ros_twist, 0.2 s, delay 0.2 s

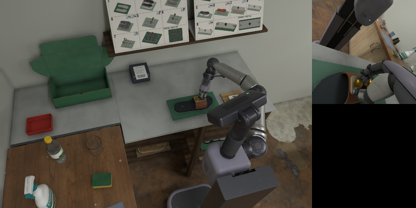R 493 -95 94, 0 0 -100, -75 66 -1, 19, tips 13 23 104, 21 54 106, 5 55 105, -8 36 47. Base. Camera -339 448 1274, 57 -17 -80, -26 -97 2

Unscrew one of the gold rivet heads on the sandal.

twist: {linear: {x: -0.003, y: -0.002, z: 0.003}, angular: {x: 0.01, y: -0.01, z: -2.08}}
gripper: {position: 0.022}
thumb: {thumb_x: 0.000, thumb_y: 0.000, thumb_z: 0.000}
index: {index_x: 0.000, index_y: 0.000, index_z: 0.000}
middle: {middle_x: 0.000, middle_y: 0.000, middle_z: 0.000}
ring: {ring_x: 0.000, ring_y: -0.003, ring_z: 0.008}
cmd_vel: {linear: {x: 0.000, y: 0.000}, angular: {z: 0.00}}
